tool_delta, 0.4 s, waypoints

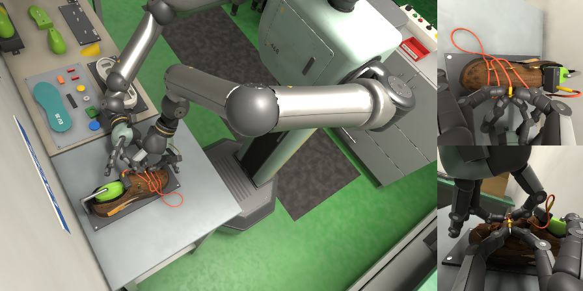R -65 873 390, 48 0 -88, -81 -39 -44, 0, tips 0 -10 145, 23 94 136, 0 8 147, -23 94 136. L -44 864 365, -28 82 -50, -78 -50 -38, 13, tips 0 16 128, 23 -103 129, 0 -15 131, -23 -102 129. Base. Camera 1779, 18 86 48, 98 -20 0

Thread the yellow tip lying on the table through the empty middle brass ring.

R494500485500499500499t500502499i500500500m500495498r500500500 L490505487500485498503t500502502i500500500m500500500r500500500 B500500500
